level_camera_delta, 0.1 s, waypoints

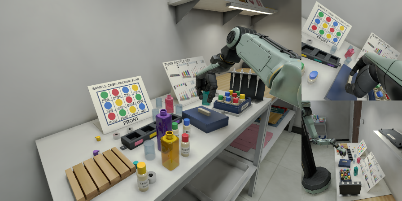R 221 234 660, -3 100 -1, -41 -1 91, 15, tips 19 32 148, 21 81 150, 8 53 89, -13 49 79. Base. Camera 378, -2 33 94, 100 7 0

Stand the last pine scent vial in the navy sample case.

R436500459496477506501t500501500i500500500m499500500r500500499 B500500500
